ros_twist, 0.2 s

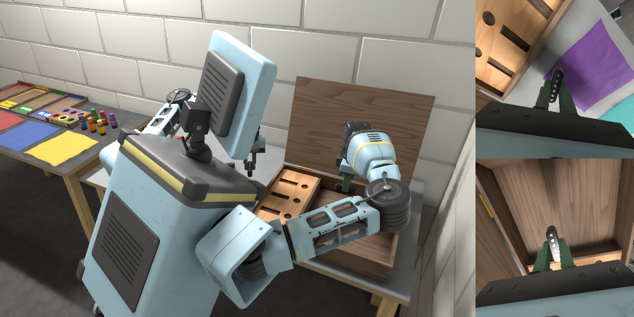R 579 -196 155, 0 1 -100, -94 -35 -1, 17. L 432 121 152, 0 0 -100, -71 70 0, 17. Base. Camera -281 -631 891, 54 62 -56, 74 -67 -3

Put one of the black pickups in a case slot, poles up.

right_twist: {linear: {x: 0.000, y: 0.000, z: 0.000}, angular: {x: 0.00, y: 0.00, z: 0.00}}
right_gripper: {position: 0.000}
left_twist: {linear: {x: 0.000, y: 0.000, z: 0.000}, angular: {x: 0.00, y: 0.00, z: 0.00}}
left_gripper: {position: 0.000}
cmd_vel: {linear: {x: 0.000, y: -0.025}, angular: {z: -0.02}}
